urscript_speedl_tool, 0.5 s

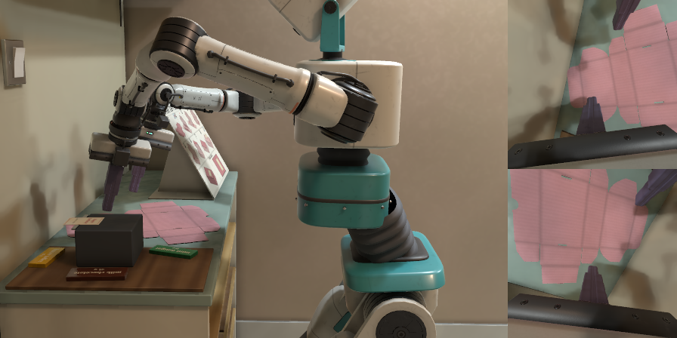R -315 346 1510, -27 96 -6, -91 -28 -32, 0. L -336 344 1316, -28 94 19, 92 21 34, 0. Base. Camera 412, 0 19 98, 100 -1 0

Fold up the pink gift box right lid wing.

speedl(in_tool([0.000, 0.000, 0.000, 0.00, 0.00, 0.00]), a=5) # right
rq_move(254) # right
speedl(in_tool([-0.027, 0.015, 0.069, 0.01, 0.00, -0.02]), a=5) # left
rq_move(255) # left
set_base([0.000, 0.000, 0.000])
